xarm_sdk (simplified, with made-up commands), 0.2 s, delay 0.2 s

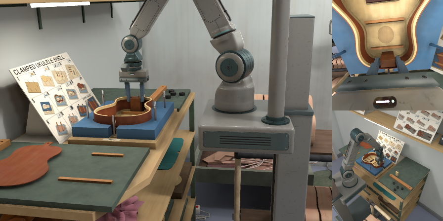R 457 -58 967, 0 -1 -100, 100 0 0, 46. Base. Camera 33 1357 1346, 20 -94 -28, -98 -20 -4
arm.set_servo_cartesian([456.6, -58.4, 966.7, -180.0, 0.6, 89.7])
arm.set_gripper_position(354)
base.move(0.0, 0.0, 0.0)

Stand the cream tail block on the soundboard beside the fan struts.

arm.set_servo_cartesian([457.6, -65.2, 990.8, -180.0, 0.6, 86.8])
